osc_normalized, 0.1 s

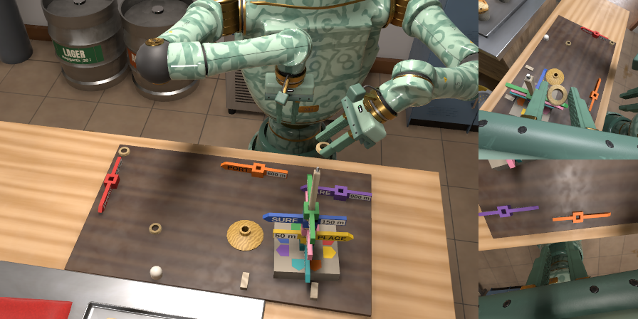R 336 -100 1008, -1 0 -100, -14 -99 1, 24. L 536 -57 1114, 0 -70 -71, -100 0 1, 32. Base. Camera 1270 -294 1890, -67 6 -74, 9 100 -1

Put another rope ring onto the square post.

[0.000, 0.000, 0.000, 0.000, 0.000, 0.000, 0.57, 0.078, -0.035, 0.042, 0.002, 0.000, 0.049, 0.58, 0.000, 0.000, 0.000]
